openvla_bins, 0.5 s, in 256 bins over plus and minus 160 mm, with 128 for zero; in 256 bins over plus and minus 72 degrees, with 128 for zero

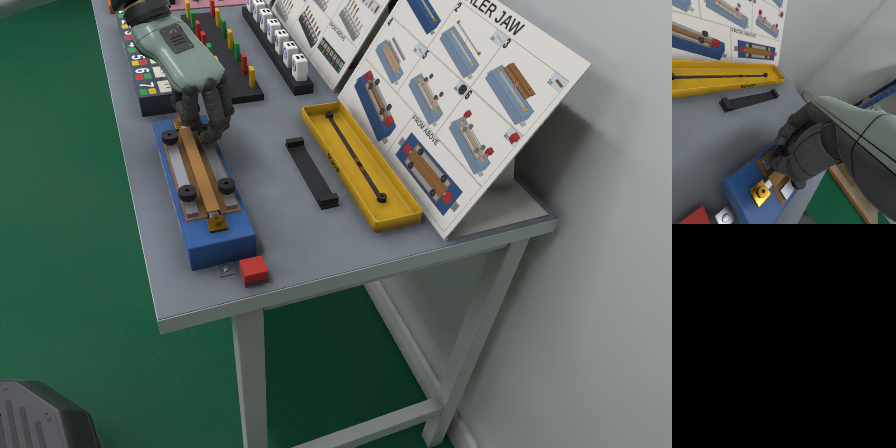R -207 -153 858, -7 72 69, 76 49 -44, 16, tips 19 39 148, 31 74 150, 8 74 149, -13 52 68. Base. Camera 1361, 7 -73 -68

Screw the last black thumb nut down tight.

130 128 129 122 183 179 2 129 128 129 128 128 128 128 128 128 128 128 128 128 128 128
